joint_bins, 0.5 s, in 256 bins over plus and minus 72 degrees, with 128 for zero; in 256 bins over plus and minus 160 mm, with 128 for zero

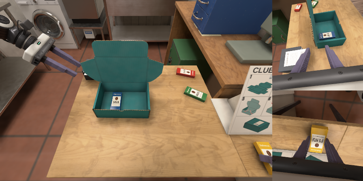R joints 99 133 -123 127 -112 54 2, 230 -504 31, 34 -1 -94, 4 100 0, 48. L joints 90 48 -102 54 143 -80 -94, 565 270 174, -1 -71 -71, -100 2 0, 52. Torso joints 385. Base. Head 0 52. Camera 145 -1 548, 62 0 -78, 0 -100 0

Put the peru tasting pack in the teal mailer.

135 100 122 144 110 139 177 76 128 128 128 128 128 128 128 104 126 128 128 128 128 128
